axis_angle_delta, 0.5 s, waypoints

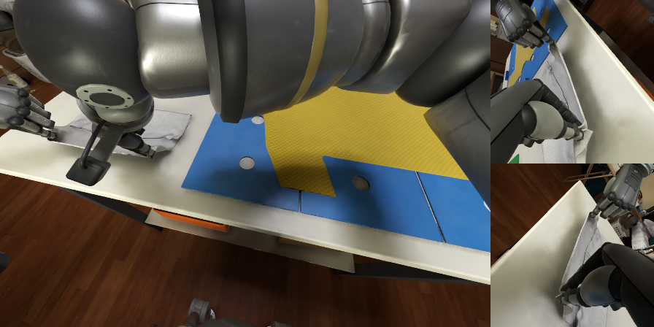R 526 228 850, 19 -6 -98, 10 99 -4, 0, tips 10 34 106, 14 44 106, 5 37 56, -8 35 50, -18 34 45. L 524 438 848, 26 13 -96, -21 98 7, 0, tips 10 -34 106, 14 -44 106, 5 -37 57, -8 -35 50, -18 -34 45. Head 12 57. Camera 390 15 1083, 53 12 -84, 21 -98 0

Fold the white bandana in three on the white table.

right position: 4.7 0.0 2.6; rotation: 0.00 1.00 -0.01 15.9; thumb: 0.3 1.1 -0.3; index: 0.2 -1.0 -0.3; middle: 0.0 0.0 0.0; ring: 0.0 0.0 0.0; little: 0.0 0.0 0.0
left position: 4.5 0.1 2.6; rotation: -0.01 1.00 -0.01 18.0; thumb: 0.3 -1.2 -0.3; index: 0.1 0.9 -0.3; middle: 0.0 0.0 0.0; ring: 0.0 0.0 0.0; little: 0.0 0.1 0.1
